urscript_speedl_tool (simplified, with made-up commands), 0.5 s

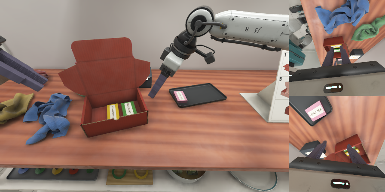R 52 286 395, -34 92 17, -45 0 -89, 89. L -323 204 304, 52 84 15, -27 0 96, 26. Base. Camera 394, 0 64 77, 100 0 0

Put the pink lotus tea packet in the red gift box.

right: speedl(in_tool([0.133, -0.138, 0.004, -0.25, 0.00, -0.62]), a=5)
right: rq_move(79)
left: speedl(in_tool([0.000, 0.000, 0.000, 0.00, 0.00, 0.00]), a=5)
left: rq_move(203)
set_base([0.000, 0.000, 0.000])
